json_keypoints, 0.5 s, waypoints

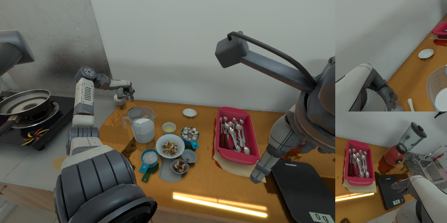R 318 63 329, 0 0 -100, 100 0 0, 96, tips 15 -12 123, 21 106 124, 4 106 125, -13 107 122, -28 104 102. L 280 624 146, 26 -18 -95, -95 -23 -21, 0, tips 22 -44 81, 17 -47 124, 6 -44 74, -10 -40 67, -22 -38 60. Camera 91 68 539, 46 61 -64, 80 -60 0
{"right": {"points": [317.9, 63.3, 448.9, 260.1, 63.2, 328.9, 376.1, 63.4, 329.0], "thumb": [14.9, -12.0, 123.1], "index": [21.1, 105.6, 124.2], "middle": [3.9, 106.3, 125.3], "ring": [-12.6, 106.7, 121.6], "little": [-28.2, 104.3, 102.2]}, "left": {"points": [248.9, 646.1, 260.3, 270.1, 622.2, 144.2, 289.1, 626.8, 148.5], "thumb": [21.6, -43.8, 80.6], "index": [17.4, -47.1, 124.3], "middle": [6.1, -43.5, 74.5], "ring": [-9.6, -40.1, 66.6], "little": [-22.1, -38.5, 59.8]}}

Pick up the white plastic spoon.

{"right": {"points": [318.0, 63.2, 448.9, 260.1, 63.2, 328.8, 376.1, 63.4, 328.9]}, "left": {"points": [248.6, 635.8, 177.5, 270.0, 612.1, 61.4, 288.9, 616.7, 65.7], "thumb": [21.4, -43.5, 80.7], "index": [17.2, -47.8, 125.4], "middle": [6.3, -43.3, 74.5], "ring": [-9.7, -40.1, 66.5], "little": [-22.0, -38.5, 59.7]}}
